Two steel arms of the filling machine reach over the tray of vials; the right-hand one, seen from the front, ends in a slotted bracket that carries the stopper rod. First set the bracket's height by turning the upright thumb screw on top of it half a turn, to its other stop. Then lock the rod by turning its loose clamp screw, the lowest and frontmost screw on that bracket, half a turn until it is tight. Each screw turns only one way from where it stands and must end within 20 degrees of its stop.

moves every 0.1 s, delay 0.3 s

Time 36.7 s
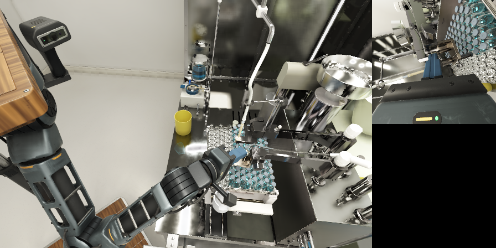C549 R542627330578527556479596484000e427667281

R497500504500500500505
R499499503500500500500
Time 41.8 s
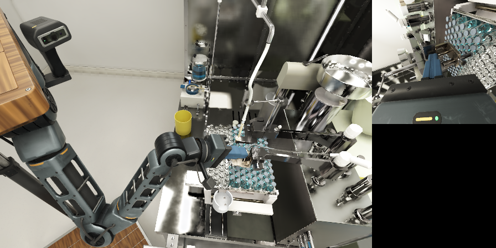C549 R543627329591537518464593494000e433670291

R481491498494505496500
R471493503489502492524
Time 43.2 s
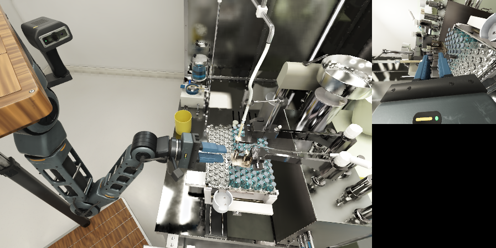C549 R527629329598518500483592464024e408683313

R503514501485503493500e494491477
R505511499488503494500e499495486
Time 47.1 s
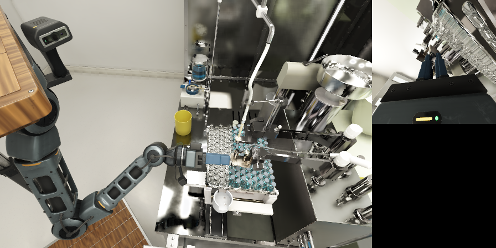C549 R533639330599499489509567574013e403678298

R499504501555499496500e500500499
R499504502553499496500e500500498
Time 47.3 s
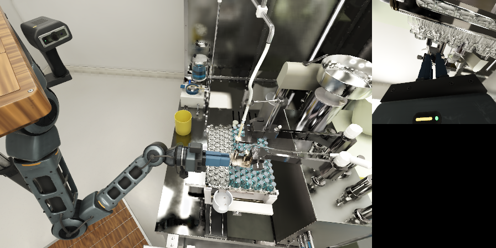C549 R533638330599499488512531594013e403678298

R499505503549499496500e500500498
R499504503543498497500e499500499
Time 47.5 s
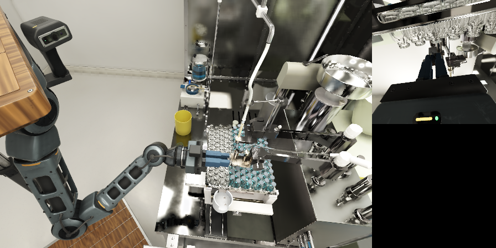C549 R533638330599498487512481598013e403678298

R499504504535498498500e500499498
R499503504522498499500e501498496
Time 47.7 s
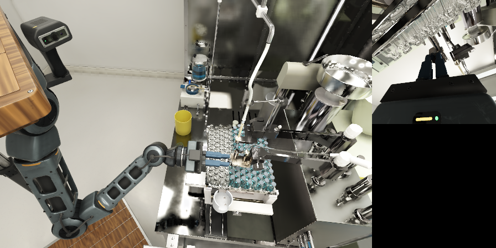C549 R533638329599499487510447584013e403678298

Re501498496
hold
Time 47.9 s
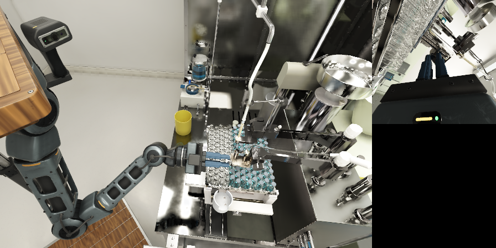C549 R533639329599499487508425565013e403678298

hold
R499503504497499502519
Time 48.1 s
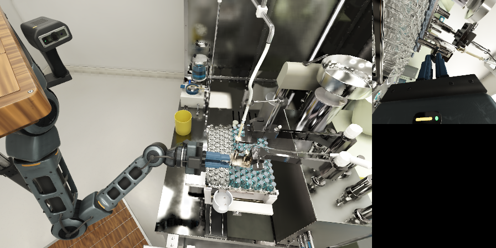C549 R533639329599499487506418557013e403678298

R499503504493499502500
R498503504494498502500
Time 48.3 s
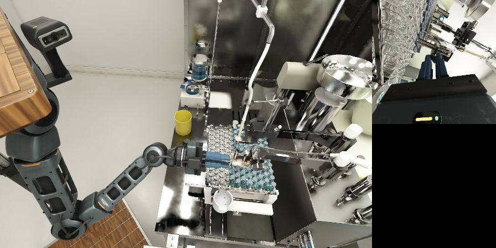C549 R533639329599499487506417555013e403678297

R496501503497499502535
R489499501
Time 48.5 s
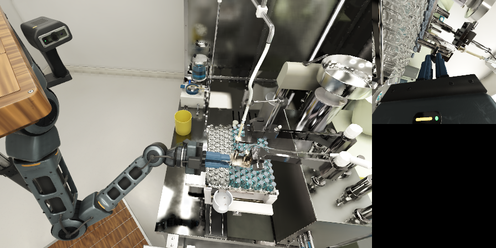C549 R533639330599499487507419559015e404678297

R481499502e491491481
R473499502e490484466
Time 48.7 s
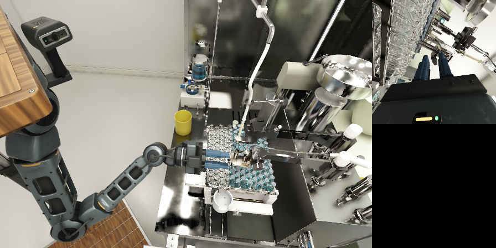C549 R532640330599500488507421561033e404677296

R469498503e492480460
R471498502e495481464
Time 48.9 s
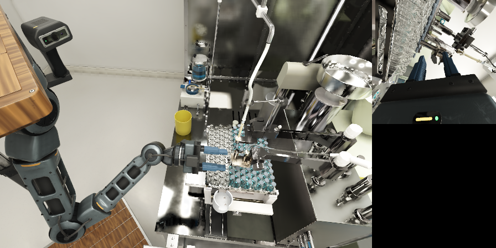C549 R529640331599500488508421561050e402676292

R477498502e498484472
R487499501e500490484
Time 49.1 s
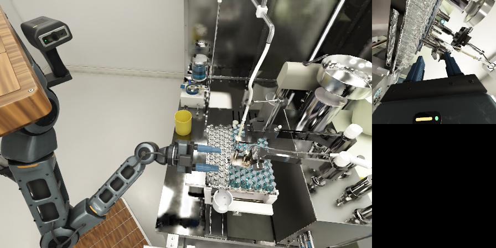C549 R523640332599500488508421561050e400672284

R495499500e500496495
hold
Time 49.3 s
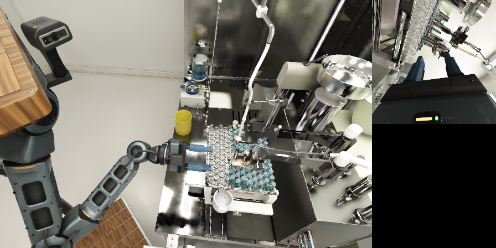C549 R518640332599500488507421561050e399668278

hold
hold
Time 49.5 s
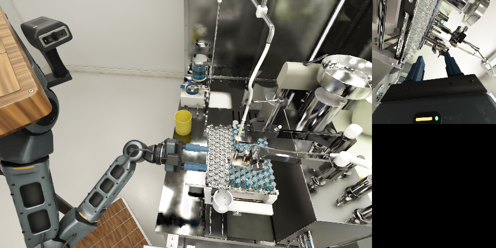C549 R517640332599500488507421561050e399667276

hold
hold
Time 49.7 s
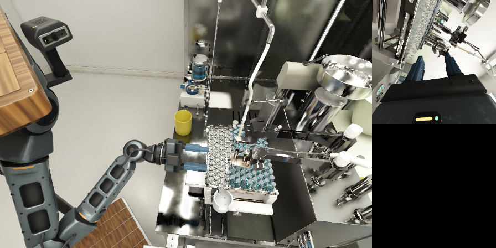C549 R517640332599500488508421561050e399667277

hold
hold
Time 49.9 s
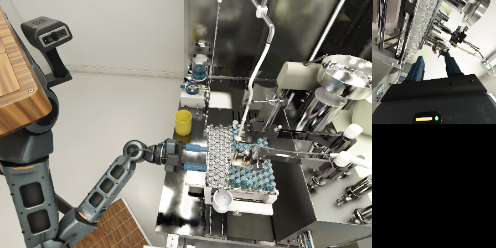C549 R517640332599500488508421561050e399667277

hold
hold
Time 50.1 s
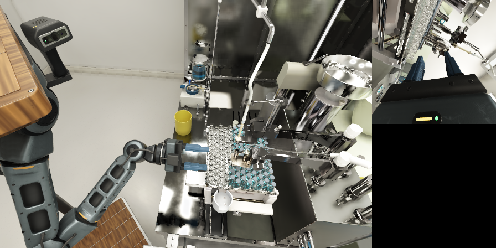C549 R517640332599500488508421561050e399667277

hold
hold
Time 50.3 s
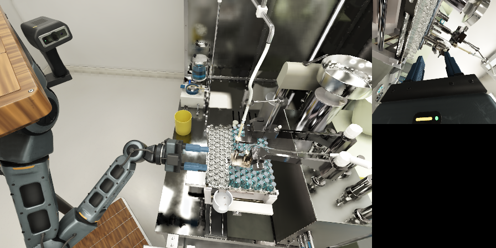C549 R517640332599500488508421561050e399667277

done
